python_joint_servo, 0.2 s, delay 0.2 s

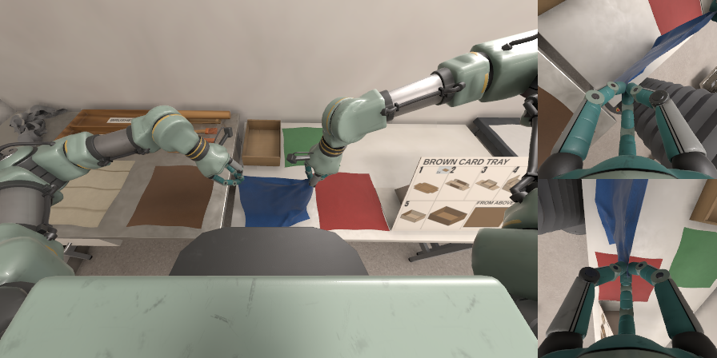R joints 110 34 -125 127 105 -68 131, 401 -138 1024, 6 7 -100, 92 -39 2, 1, tips 0 -9 146, 6 5 147, -8 2 147. L joints 68 49 -76 125 -119 79 -43, 403 96 1023, 3 -50 -87, -8 -87 49, 0, tips 0 6 148, 8 -6 149, -6 -3 149. Torso joints 472. Base. Head 0 57. Camera 96 1 1494, 54 0 -84, 0 -100 0
right.servo_j([1.927, 0.588, -2.175, 2.216, 1.834, -1.181, 2.288])
right.gripper.move(0.001)
right.move_thumb(0.000, -0.009, 0.146)
right.move_index(0.006, 0.005, 0.147)
right.move_middle(-0.008, 0.002, 0.147)
left.servo_j([1.190, 0.847, -1.319, 2.190, -2.085, 1.386, -0.750])
left.gripper.move(0.000)
left.move_thumb(0.000, 0.006, 0.148)
left.move_index(0.008, -0.006, 0.149)
left.move_middle(-0.006, -0.003, 0.149)
torso.move(0.472)
base.move(0.000, 0.000, 0.000)
head.move(-0.001, 0.994)

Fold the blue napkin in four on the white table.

right.servo_j([1.834, 0.566, -2.166, 2.041, 1.750, -1.154, 2.184])
right.gripper.move(0.005)
right.move_thumb(0.000, 0.005, 0.139)
right.move_index(-0.012, -0.007, 0.135)
right.move_middle(0.011, -0.007, 0.135)
left.servo_j([1.166, 0.789, -1.336, 1.987, -2.090, 1.320, -0.868])
left.gripper.move(0.015)
left.move_thumb(0.000, -0.011, 0.139)
left.move_index(-0.014, 0.009, 0.134)
left.move_middle(0.016, 0.009, 0.134)
